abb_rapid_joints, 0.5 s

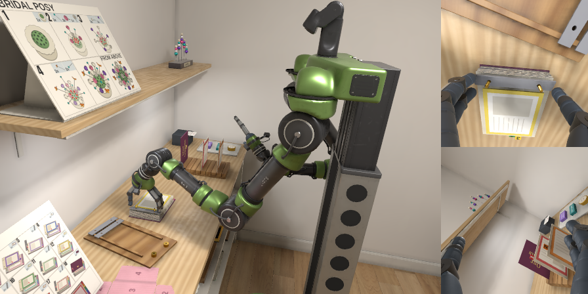R joints -10 -49 139 -146 -53 -93, 318 -354 292, 58 -79 17, -35 -43 -83, 126, tips 0 -81 142, 12 79 143, -12 79 143. L joints -17 23 92 -7 -75 -162, 635 50 61, 0 -10 -100, 100 -1 0, 110, tips 0 64 146, 12 -63 147, -12 -63 147. Torso joints 564. Base. Camera 155 1094 760, 17 -92 -36, -98 -20 6
T_ROB_R: MoveAbsJ [-9.7,-49.2,139.4,-146.5,-52.7,-92.5], vmax, fine, tool0;
T_ROB_R: g_MoveTo 126.1;
T_ROB_R: Set_thumb [0.0,-80.8,142.1];
T_ROB_R: Set_index [11.5,79.2,143.1];
T_ROB_R: Set_middle [-11.5,79.3,143.5];
T_ROB_L: MoveAbsJ [-17.0,22.5,92.4,-6.6,-75.1,-161.9], vmax, fine, tool0;
T_ROB_L: g_MoveTo 110.0;
T_ROB_L: Set_thumb [0.0,64.1,145.7];
T_ROB_L: Set_index [11.5,-62.6,147.0];
T_ROB_L: Set_middle [-11.5,-63.4,146.7];
Set_torso [563.7];
Set_base [0.0,0.0,0.0];

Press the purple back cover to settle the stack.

T_ROB_R: Set_index [11.5,79.3,143.0];
T_ROB_R: Set_middle [-11.5,79.8,143.4];
T_ROB_L: MoveAbsJ [-17.0,22.6,92.8,-6.6,-75.6,-162.0], vmax, fine, tool0;
T_ROB_L: g_MoveTo 67.4;
T_ROB_L: Set_thumb [0.0,41.6,145.6];
T_ROB_L: Set_index [11.5,-41.0,146.8];
T_ROB_L: Set_middle [-11.5,-40.2,146.6];
Set_base [0.0,-0.1,0.0];
